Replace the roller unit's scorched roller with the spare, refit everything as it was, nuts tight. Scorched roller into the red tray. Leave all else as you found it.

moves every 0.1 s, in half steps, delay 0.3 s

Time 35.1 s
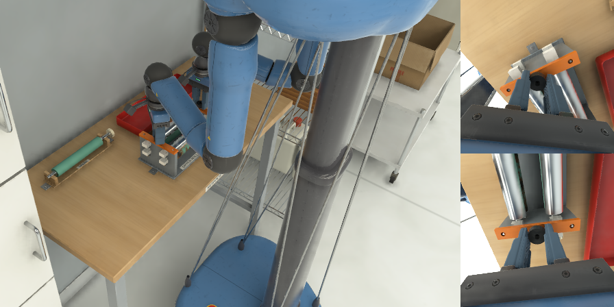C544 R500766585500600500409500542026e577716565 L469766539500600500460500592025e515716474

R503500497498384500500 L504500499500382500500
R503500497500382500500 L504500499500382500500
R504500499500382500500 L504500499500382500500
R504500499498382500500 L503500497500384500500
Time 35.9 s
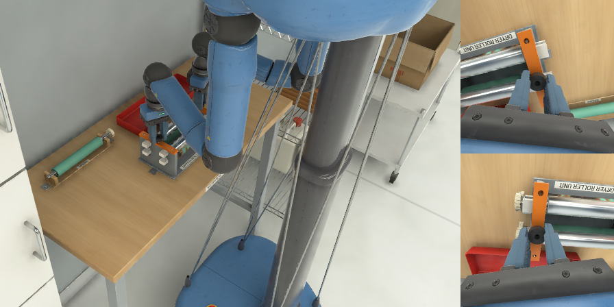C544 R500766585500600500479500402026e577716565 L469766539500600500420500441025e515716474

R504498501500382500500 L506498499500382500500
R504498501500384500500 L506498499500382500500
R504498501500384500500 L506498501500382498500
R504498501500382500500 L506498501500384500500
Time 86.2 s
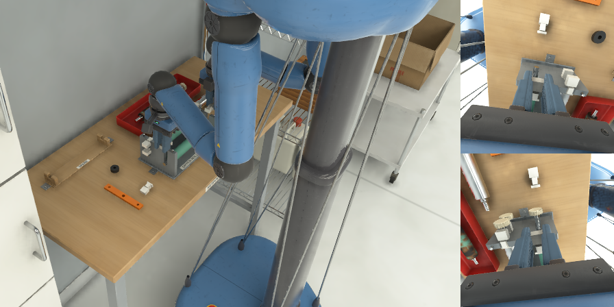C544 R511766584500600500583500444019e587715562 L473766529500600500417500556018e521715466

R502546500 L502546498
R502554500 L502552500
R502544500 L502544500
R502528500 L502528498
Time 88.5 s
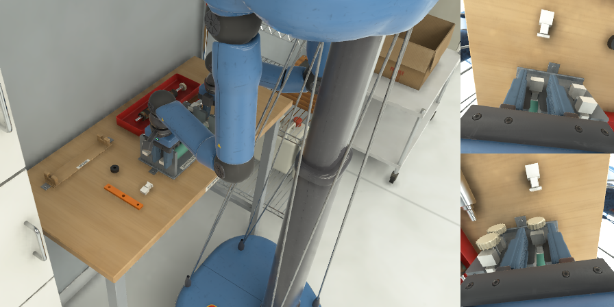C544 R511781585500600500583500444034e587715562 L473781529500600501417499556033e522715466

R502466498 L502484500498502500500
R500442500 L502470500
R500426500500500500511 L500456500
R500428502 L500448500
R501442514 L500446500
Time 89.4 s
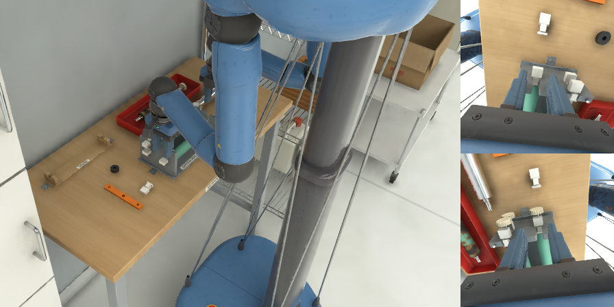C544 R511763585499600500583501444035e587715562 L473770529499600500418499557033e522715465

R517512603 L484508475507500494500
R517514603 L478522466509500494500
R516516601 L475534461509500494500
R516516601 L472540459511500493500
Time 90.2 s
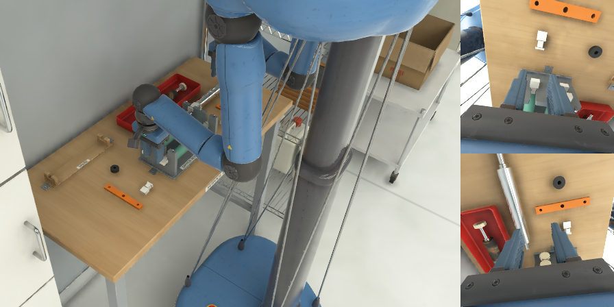C544 R518764626499600499583500444045e572716568 L467768519507599509418500557033e527715467

R511514567 L487520480504500499500
R508508543 L493512487502500500500
R504504520
L500500498
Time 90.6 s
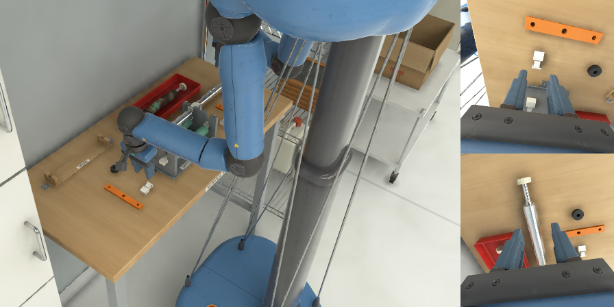C544 R521768647500600499583500444045e564715581 L461777512511598517417500556033e528715470

hold
hold
R489504486500500500496 L500500500
R479512470
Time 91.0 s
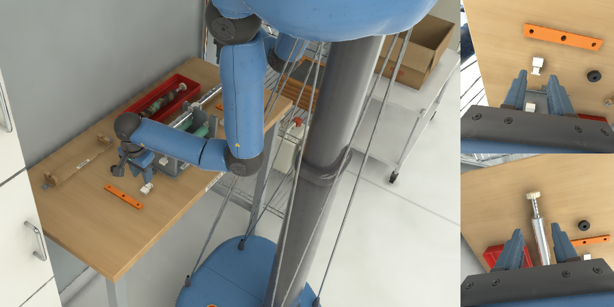C544 R522769653500600500583500444045e563714584 L460778510512598518417500556033e528715471

R464524449
R452534431
R449550427
R455564434
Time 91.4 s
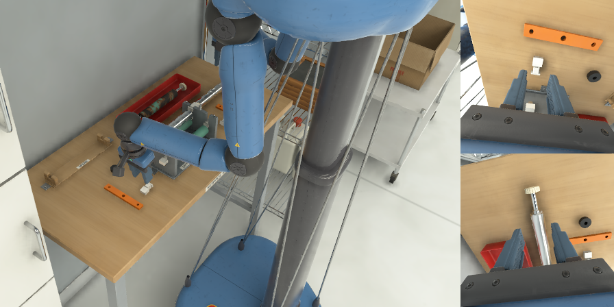C544 R520771650500600500583500444045e563714583 L460778511511598517417500556033e528715471

R472572459
R490574484
R498558498
R500534500
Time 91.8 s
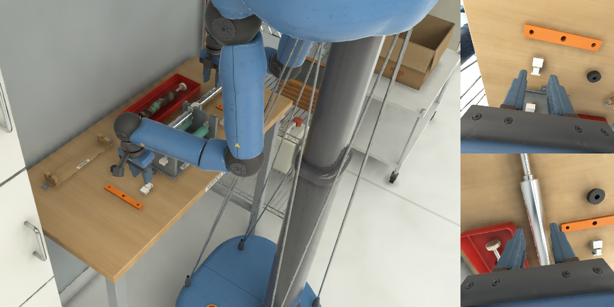C544 R510779637500600500583500444041e563715577 L460778510511598517417500556033e528715471

R500514500
hold
hold
R500500500500500500460
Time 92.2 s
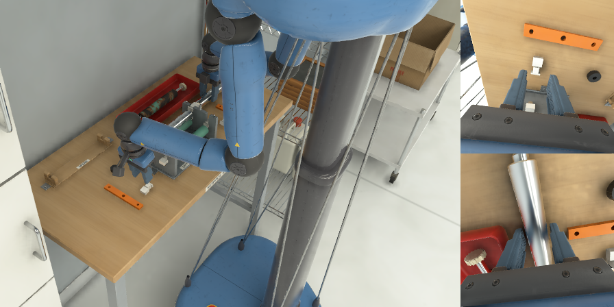C544 R508794633500600500583500444041e562715578 L460778511511598517417500556033e528715471

hold
hold
hold
hold
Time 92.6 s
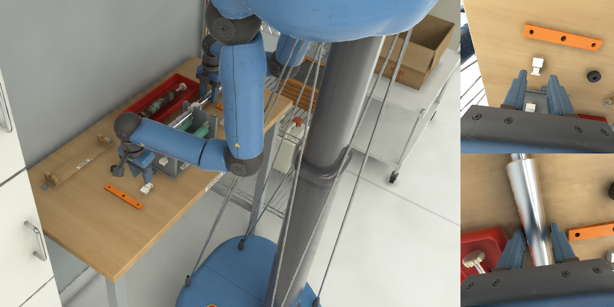C544 R508794633500600500583500444041e562715578 L460778510511598517417500556033e528715471

hold
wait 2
R500484500
R500466500
R500440500
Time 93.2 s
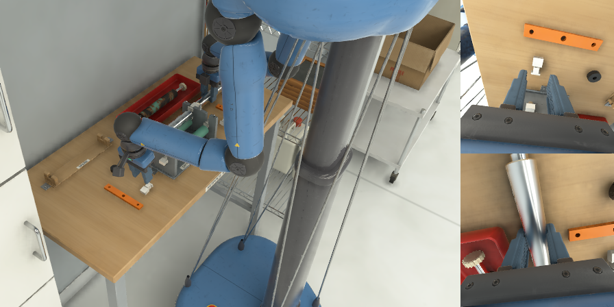C544 R508795633500600500583500444031e562715578 L460778510511598517417500556033e528715471

R500420498
R497412486
R493408471
R489418449
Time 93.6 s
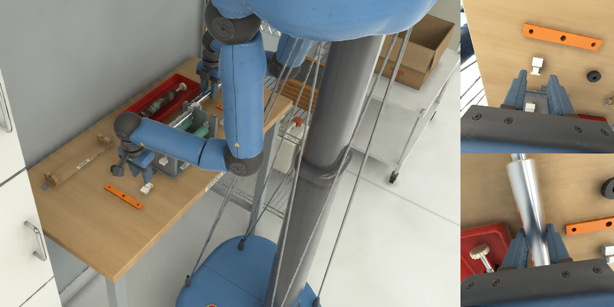C544 R508788633500600500583500444031e563715577 L460778511512598517417500556033e528715471

R486434427
R483450414
R482458408
R481466404
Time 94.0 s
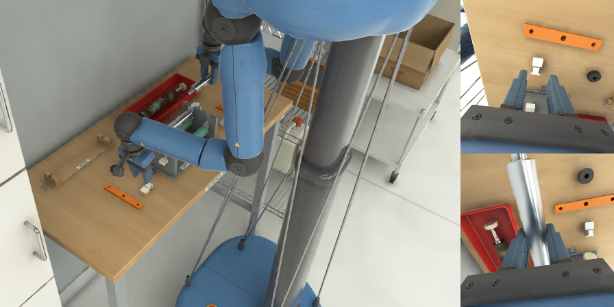C544 R506769627500600500582500443031e566716573 L460778511511598517417500556033e528715471

R480474402
R480480400
R480484400
R480490400
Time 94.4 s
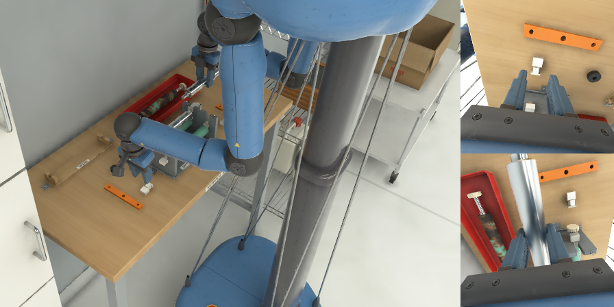C544 R502760607500600501582500443031e571716568 L460778510511598517417500556033e528715471

R480496400
R480502400
R480510400
R482524408
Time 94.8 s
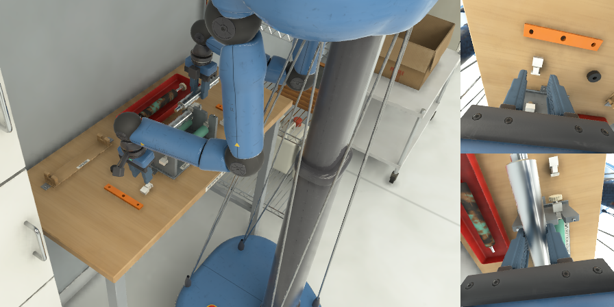C544 R498757586500600501582501443031e574716566 L460778510511598517417500556033e528715471

R483536422
R489536449
R494530475
R498516492
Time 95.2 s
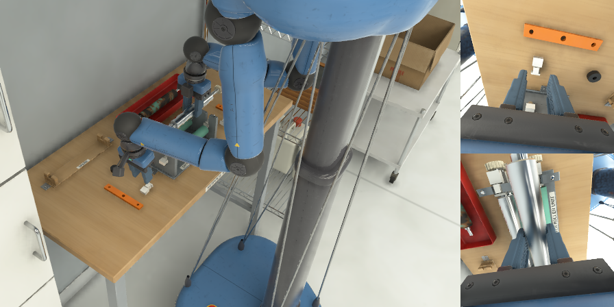C544 R494761565500600501582501443031e573716566 L460778510511598517417500556033e528715471

hold
hold
hold
R502506498
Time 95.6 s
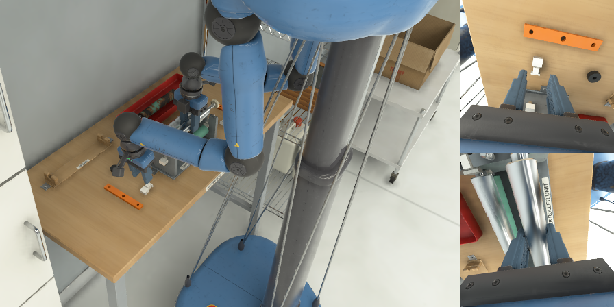C544 R492768557500600500583500444031e572716566 L460778510511598517417500556033e528715471

R501514496
R500518498
R500522500
R500528500
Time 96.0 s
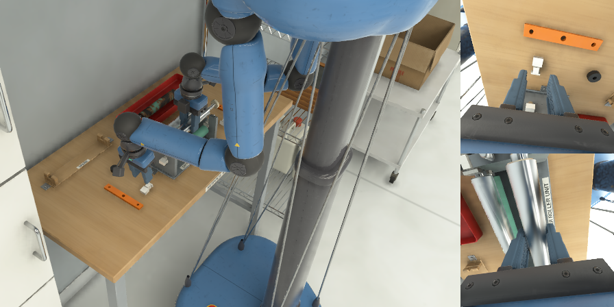C544 R492768558499600500583500443031e572716566 L460778510511598517417500556033e528715471

R502534500
R502528500
R502518498
R502508498
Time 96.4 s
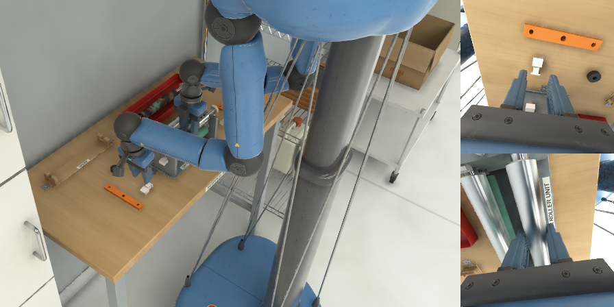C544 R492773557500600500583500444031e572716566 L460778510511598517417500556033e528715471

hold
hold
R500496500
hold
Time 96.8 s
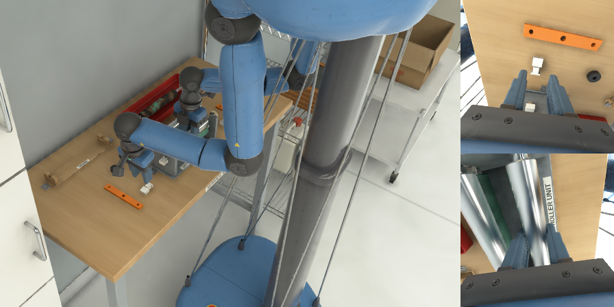C544 R492779557500600500583500444031e572716566 L460778510511598517417500556033e528715471

hold
hold
R502500500500500500514
hold
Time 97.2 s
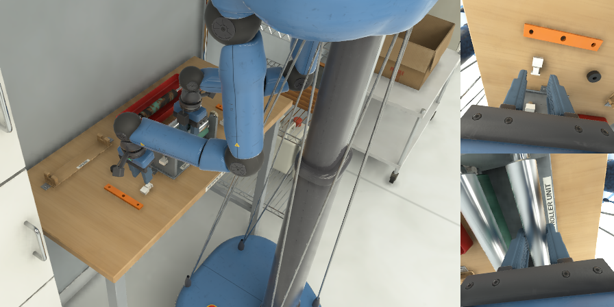C544 R492779557500600500583500444031e572716566 L460778510511598517417500556033e528715471

hold
hold
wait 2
R500494500
R500478500
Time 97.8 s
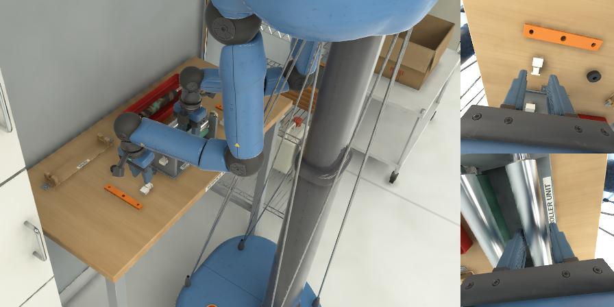C544 R492779557500600500583500444040e572716566 L460778510511598517417500556033e528715471

R502458502500500500489
R508438508
R518430525498500500500
R538444551495498503500
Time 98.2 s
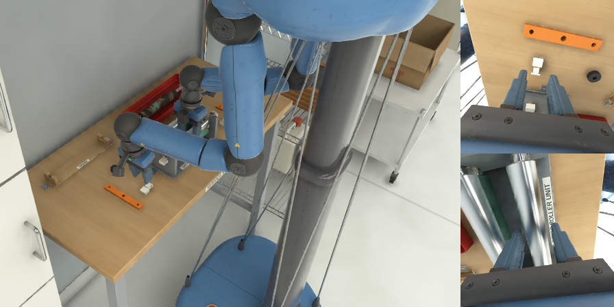C544 R492777557500600500583500444045e572716566 L460778510511598517417500556033e528715471

R555464572491498506500
R561484583491500506500
R564498584491500506500
R564508584491500506500
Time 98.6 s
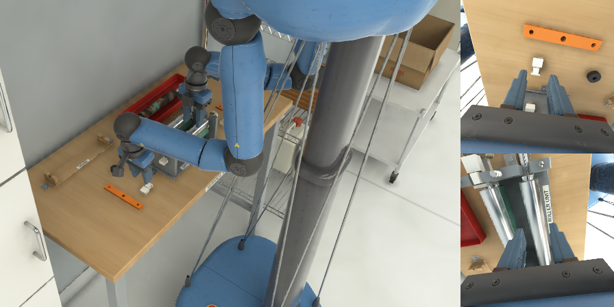C544 R496764563498600498583500444034e577716566 L460778510512598517417500556033e528715471

R561516583493500506500
R559526581493500506500
R556540576493500504500
R550554569495500503500
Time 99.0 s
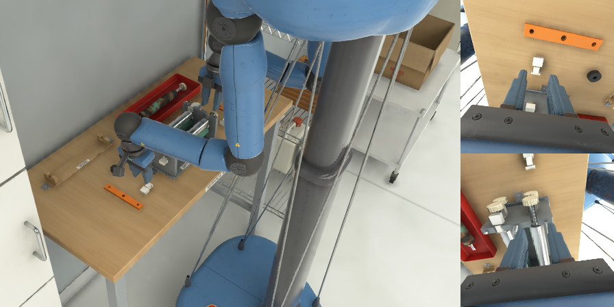C544 R510762581493599489583500444034e589715561 L461778511511598517417500556033e528715471

R541560554497500503500
R526552533498500502500
R509536514
R503518503
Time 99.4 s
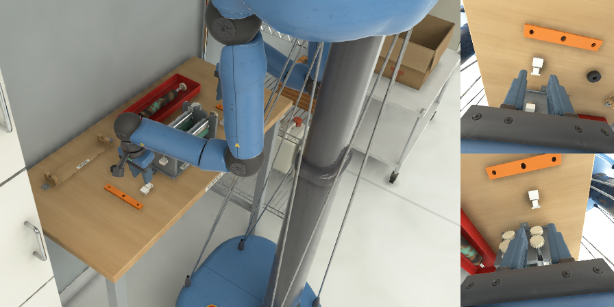C544 R522770598489598483583500444034e587714553 L460778510511598517417500556033e528715471

hold
hold
hold
R500514502 L500516500
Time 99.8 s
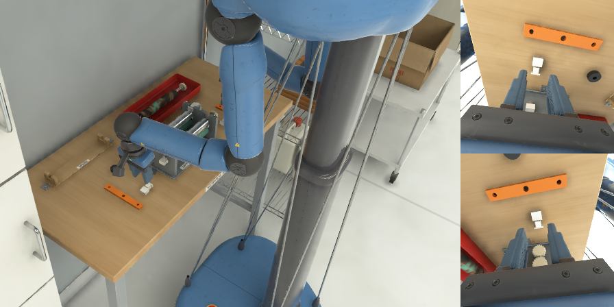C544 R525778602488598482583500444034e585715553 L460778510511598517417500556033e528715471

R500530502500502500500 L500536498
R498554500 L500556498
R498570500 L500568500
R500558500 L500556500
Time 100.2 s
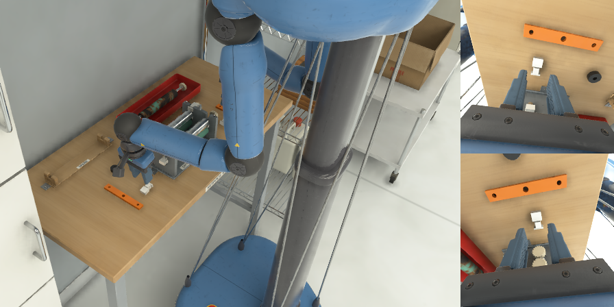C544 R525780602488598482583500444034e585715553 L460780510511598517417500556033e528715471

R502536500 L498534500
R500516500 L500516500500500500500
R500504500
hold
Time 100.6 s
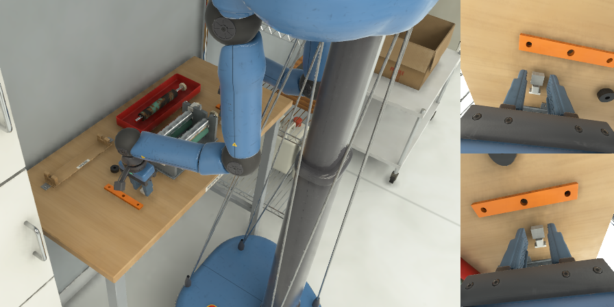C544 R525791602488598482583500444034e584715555 L461791510512598517417500556033e526715472

R502498500500500500478 L500500500500500500478
L500500500
R500500500
hold
